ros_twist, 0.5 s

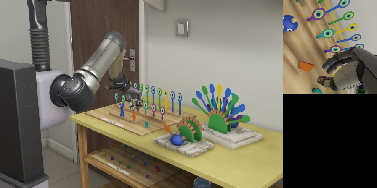R 571 -31 97, -4 -25 -97, 99 -17 0, 14, tips 13 26 105, 20 53 105, 5 53 105, -9 34 55. Base. Camera -810 -1106 660, 77 58 -27, 60 -80 -1

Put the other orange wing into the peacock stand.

twist: {linear: {x: 0.005, y: 0.010, z: -0.005}, angular: {x: 0.03, y: 0.00, z: 0.00}}
gripper: {position: 0.015}
thumb: {thumb_x: 0.000, thumb_y: 0.000, thumb_z: 0.000}
index: {index_x: 0.000, index_y: 0.000, index_z: 0.000}
middle: {middle_x: 0.000, middle_y: 0.000, middle_z: 0.000}
ring: {ring_x: 0.000, ring_y: 0.000, ring_z: 0.000}
cmd_vel: {linear: {x: 0.000, y: 0.000}, angular: {z: 0.000}}
